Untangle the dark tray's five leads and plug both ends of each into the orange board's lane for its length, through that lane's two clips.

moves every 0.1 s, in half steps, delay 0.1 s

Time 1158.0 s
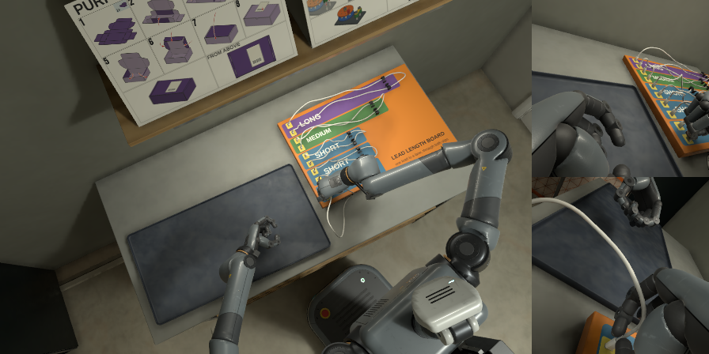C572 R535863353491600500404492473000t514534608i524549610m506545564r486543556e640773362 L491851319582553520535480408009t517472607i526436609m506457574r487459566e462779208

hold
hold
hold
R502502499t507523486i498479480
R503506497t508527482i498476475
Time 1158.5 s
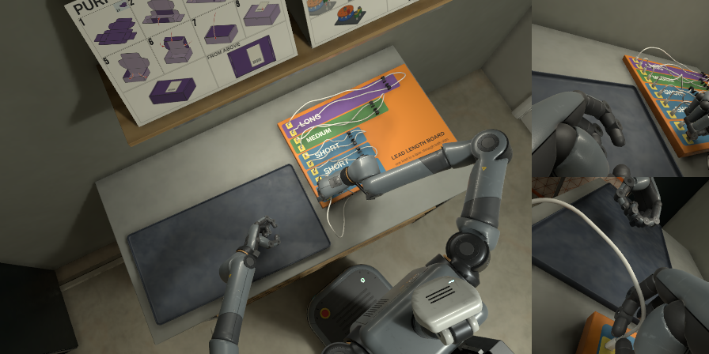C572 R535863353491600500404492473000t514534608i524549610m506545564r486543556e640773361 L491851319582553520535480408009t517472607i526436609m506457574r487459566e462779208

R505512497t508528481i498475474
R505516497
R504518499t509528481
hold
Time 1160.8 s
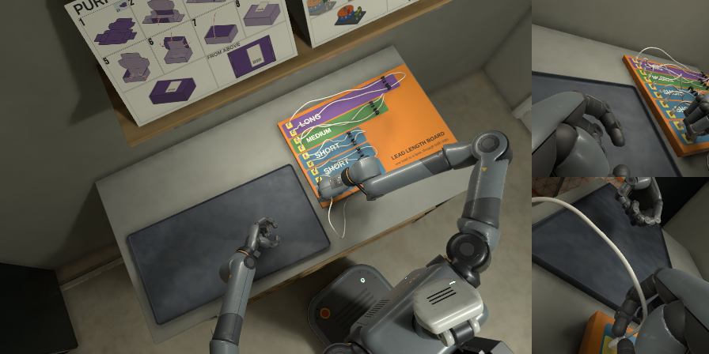C572 R536864353491600500404491473000t512535608i524549610m506545564r486543556e640774361 L491851318582553520535481408009t517472607i526436609m506457574r487459566e462779208

hold
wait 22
R504518499
R506524499
hold
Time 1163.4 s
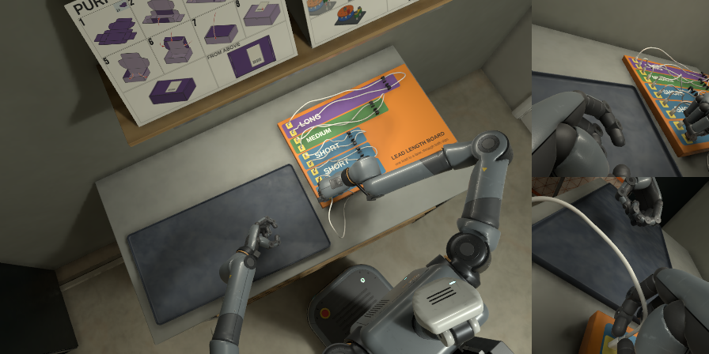C572 R536864353490600500404491473000t512535608i524549610m506545564r486543556e640774361 L491851318582553520535481408009t517472607i526436609m506457574r487459566e462779208

R506524499
hold
hold
R508528500
R509532498
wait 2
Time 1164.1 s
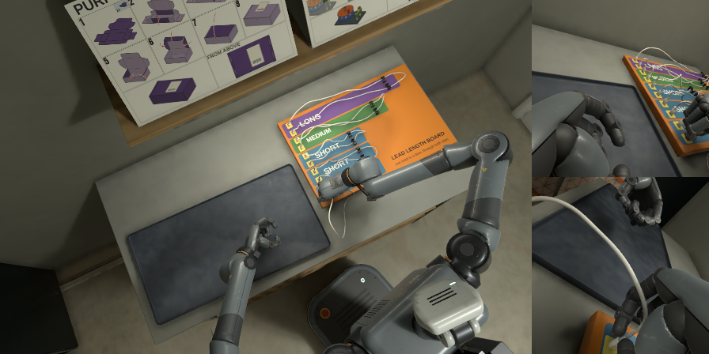C572 R536864353490599501404491473000t512535607i524549610m506545564r486543556e640774361 L491851318582553520535481408009t517472607i526436609m506457574r487459566e462779208

R510536500
R512538503
R512540503
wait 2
R508526502t510527484i498475477
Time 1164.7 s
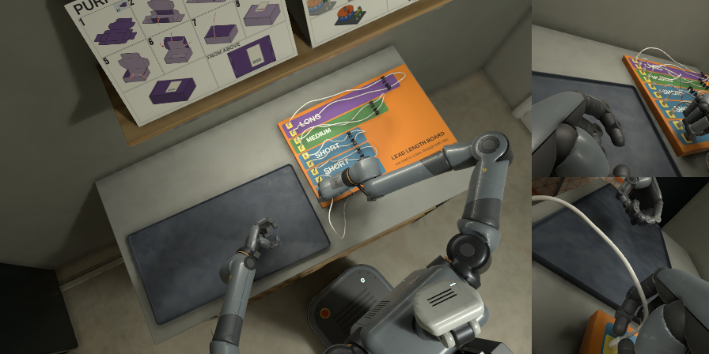C572 R536865353490599501404490473000t512534606i524549609m506545564r486543556e640774361 L491851318582553520535481408009t517472607i526436609m506457574r487459566e462779208

R504512501t509526485i498476478
R500500498t509525486i498477479e496490501
R499490498
R499490498
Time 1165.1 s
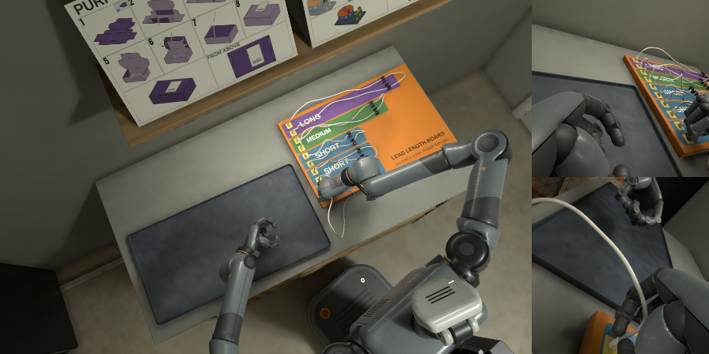C572 R536864353492600500404492473000t512535608i524549610m506545564r486543556e640773361 L491851319582553520535480408009t517472607i526436609m506457574r487459566e462779208

hold
Rt509524485i498478478
R499492498
hold
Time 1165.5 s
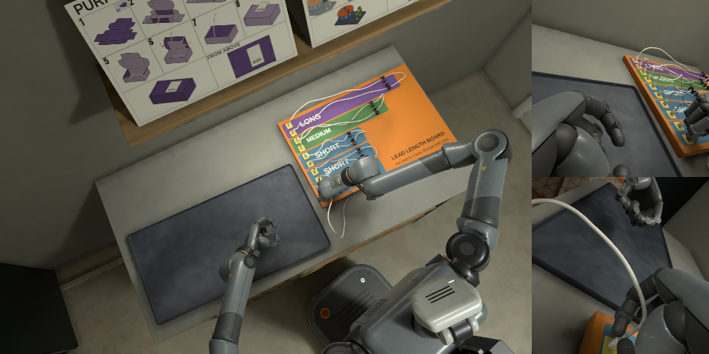C572 R536864353492600499404492474000t512535608i524549611m506545564r486543556e640773361 L491851319582553520535480408009t517472607i526436609m506457574r487459566e462779208

Ri499478479
Rt509523486i499479480
R500494498t509521487i499480481
R500496498t508521488i499481482
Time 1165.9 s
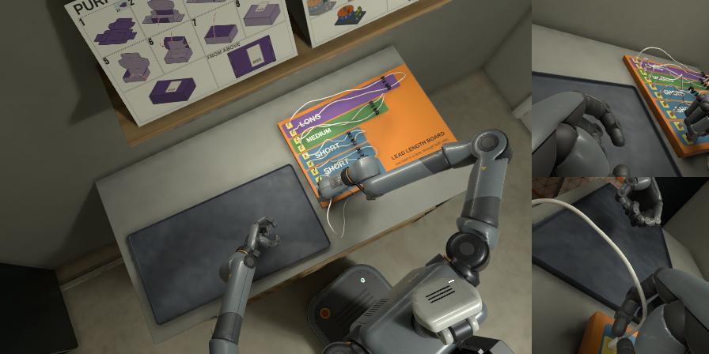C572 R536864353491600499404492473000t512535608i524549611m506545564r486543556e640773361 L491851319582553520535480408009t517472607i526436609m506457574r487459566e462779208

Rt507514492i499489488m500499502r500499503
Rt506499497i501507496m500500506r500499505
Rt504489499i502519498m500499510r500498509
Rt503486500i502521500r500498508
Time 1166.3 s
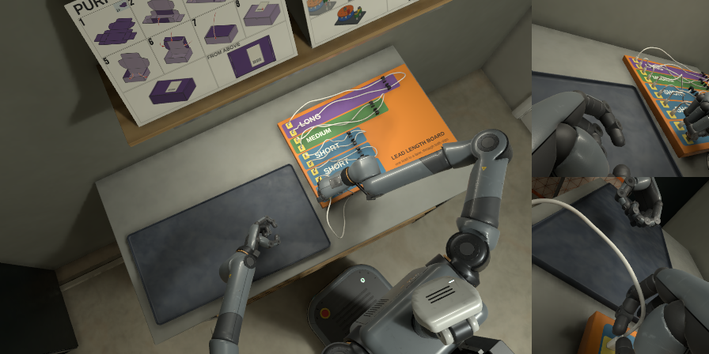C572 R536864353491600500404491473000t516535607i524552607m506544567r487542560e640773361 L491851319582553520535480408009t517472607i526436609m506457574r487459566e462779208

Rt501487501m500500505
Rt501495500i501506500m500500502
Rt500499500i500501500r500500501
Rt500501500m500500501
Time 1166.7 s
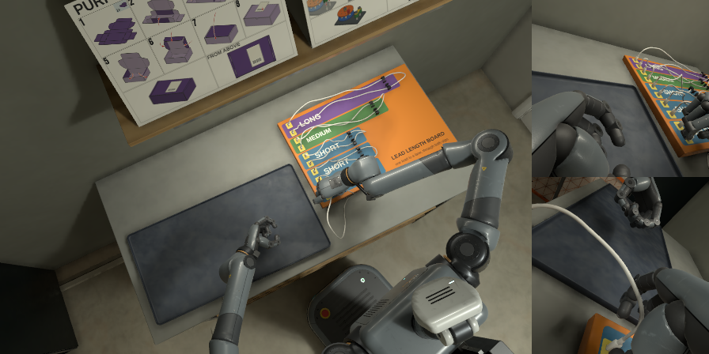C572 R536863353491600500404492473019t517522608i526571609m506544574r487540566e640772361 L491851319582553520535480408009t517472607i526436609m506457574r487459566e462779208

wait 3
R500502500
R500504502
R500504502
hold
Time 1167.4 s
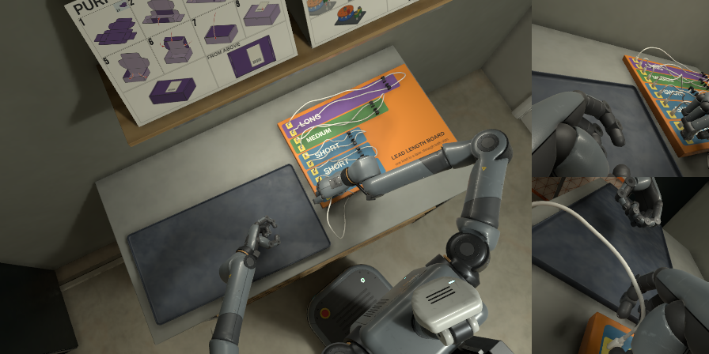C572 R536864353492600500404492473018t517522608i526570609m506544575r487540567e639773362 L491851319582553520535480408009t517472607i526436609m506457574r487459566e462779208

hold
R502486509
R502470517
R500454516
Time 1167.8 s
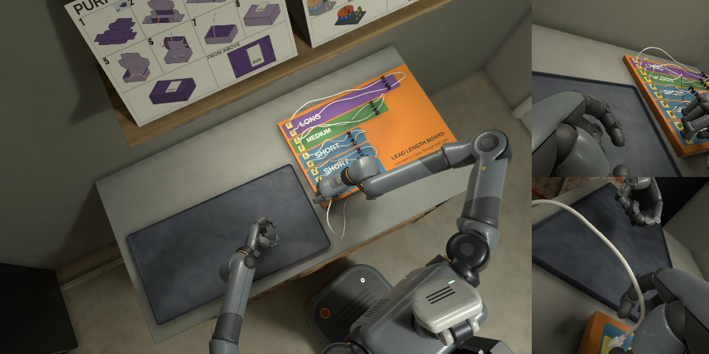C572 R536863354492600500404492473018t517522608i526570609m506544575r487540567e639772361 L491851319582553520535480408009t517472607i526436609m506457574r487459566e462779208

R497442514
R497436514
R497438512
R498450510
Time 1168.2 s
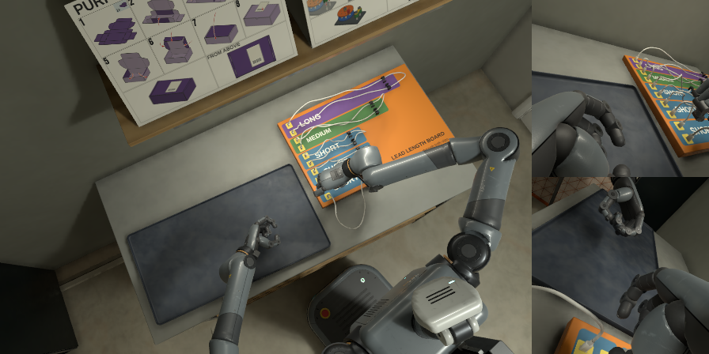C572 R535851357491600500404491473018t517522608i526570609m506544575r487540567e642765360 L491851319582553520535480408009t517472607i526436609m506457574r487459566e462779208

R498462508
R497480503
hold
R500500500
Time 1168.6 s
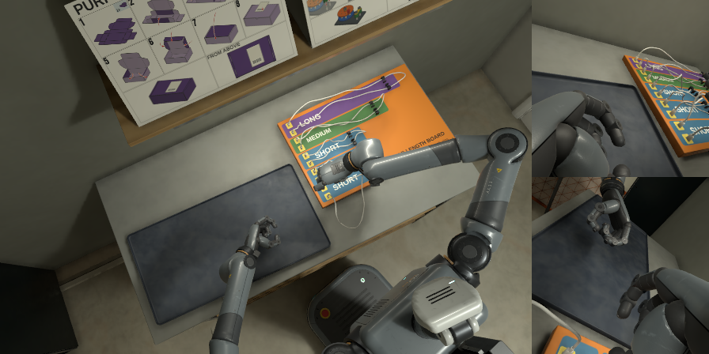C572 R535843359491600500404491473018t517522608i526570609m506544575r487540567e644762359 L491851319582553520535480408009t517472607i526436609m506457574r487459566e462779208

hold
hold
R500492500e498488500 L500492500e500494498
R500478500e498474500 L500478500e500482498
R500464498e500464500 L500464500e500466498
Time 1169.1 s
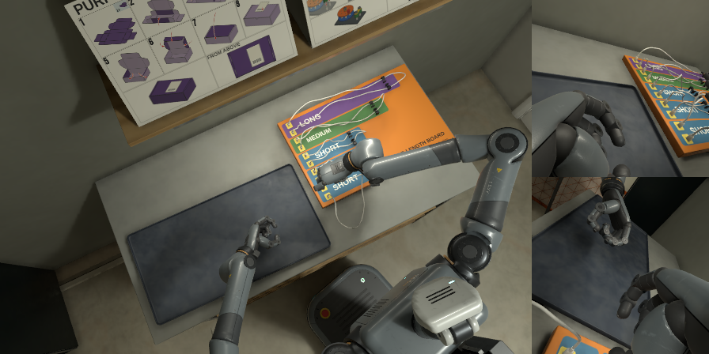C572 R535842359491600499404491473018t517522608i526570609m506544575r487540567e643761359 L491850319582553520535480408009t517472607i526436609m506457574r487459566e462779208

R500452498e500456500 L500452500e500454500
R500446500e500452498 L502446500e500450498
R500456500e500460500 L502456500e500458498
R502462500e500462500 L500462498e500462500
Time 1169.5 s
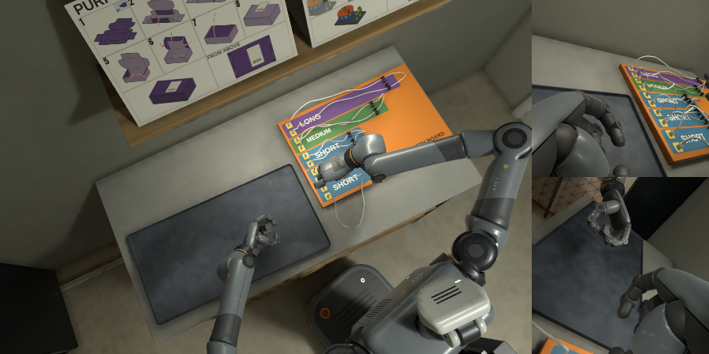C572 R535832359491600500404491473018t517522608i526570609m506544575r487540567e644752358 L491840319582553520535481408009t517472607i526436609m506457574r487459566e462770208

R500460500e500460500 L500460500e500460500
R500460500e500460500 L500460500e500460500
R500460500e500460500 L500460500e500460500
R500462500e498462500 L500462500e500462500
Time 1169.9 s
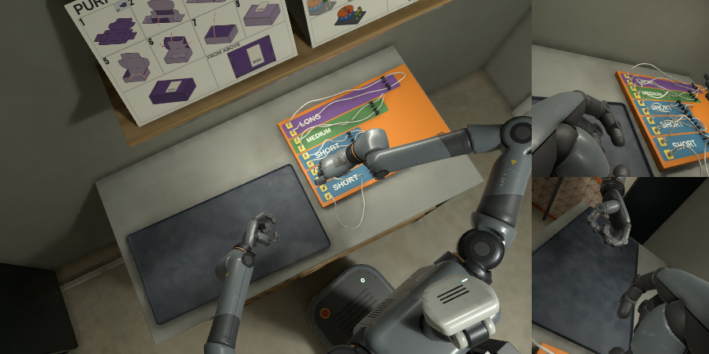C572 R535823359491600500404491473018t517522608i526570609m506544575r487540567e644743358 L491832319582553520535480408009t517472607i526436609m506457574r487459566e462761207

R500468500e500466500 L500466500e500466500
R500474500e498470501 L500474500e500470502
R500482500e497476503 L500484500e499478504
hold
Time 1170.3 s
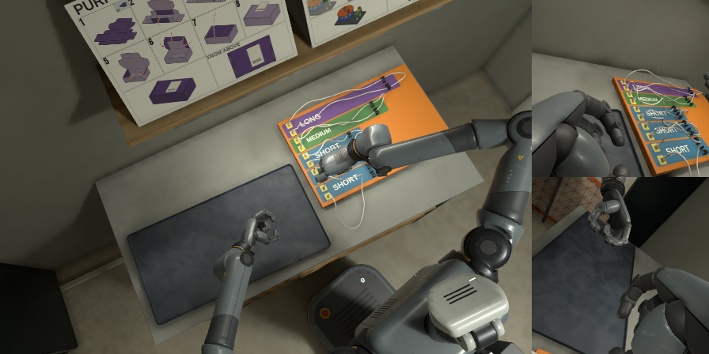C572 R535816359491600500404491473018t517522608i526570609m506544575r487540567e643736358 L491824319582553520535481408009t517472607i526436609m506457574r487459566e462753208

hold
hold
hold
R503500497500502500500
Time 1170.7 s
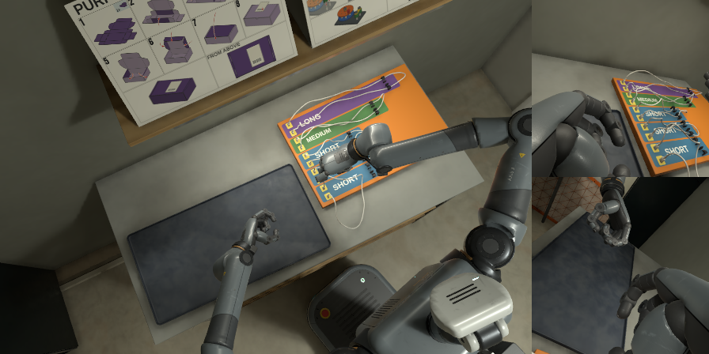C572 R535815359491600500404491473018t517522608i526570609m506544575r487540567e643734359 L491824319582553520535480408009t517472607i526436609m506457574r487459566e462752208

R519500488496516499500t500504500i500495500
R537506476490530498500
R547526466486540497500t500504500i500495500
R552550463484546496500i500496500e552536479
